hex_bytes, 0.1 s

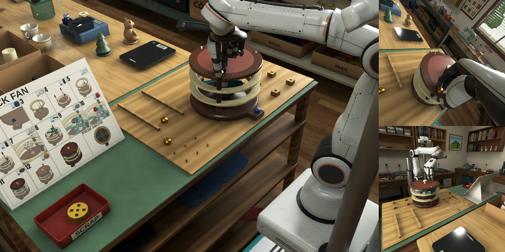R 77 669 1132, 0 100 1, 22 -1 98, 13, tips 19 50 176, 34 83 177, 9 86 178, -14 61 80, -31 59 72. Base. Camera 883, -2 62 78, 100 3 0

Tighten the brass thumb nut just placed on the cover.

8008008007F97FD888FFB800800800800800800800800800800800800800800800800800800
